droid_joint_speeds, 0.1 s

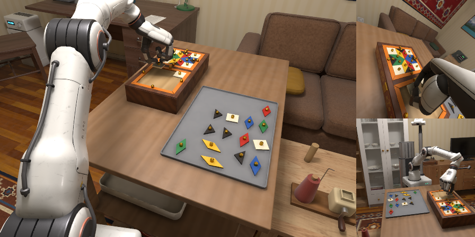R joints -7 48 50 -63 88 54, 832 -33 112, 0 -2 -100, 42 -91 1, 0, tips 24 52 154, 26 79 157, 9 62 100, -14 57 89, -30 56 81. Torso joints 342. Base. Camera -87 -218 578, 77 8 -63, 13 -99 3

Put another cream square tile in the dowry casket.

[-0.06, 0.07, -0.08, -0.03, 0.06, 0.02, 1.00, 0.000, 0.000, 0.000, 0.000, 0.000, 0.000, 0.000, 0.000, 0.000, 0.000, 0.000, 0.000, 0.000, 0.000, 0.000, 0.000, 0.000, 0.000, 0.00]
